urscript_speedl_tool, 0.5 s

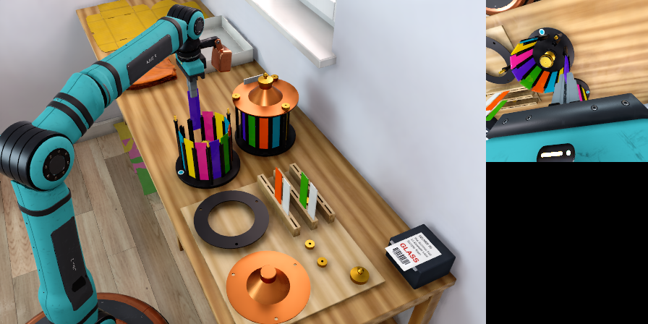R -171 829 1203, 0 100 0, -43 0 90, 2. Camera 1072, -2 68 73, 100 3 0

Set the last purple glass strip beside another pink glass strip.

speedl(in_tool([0.002, 0.000, 0.127, 0.00, 0.00, 0.00]), a=5)
rq_move(255)
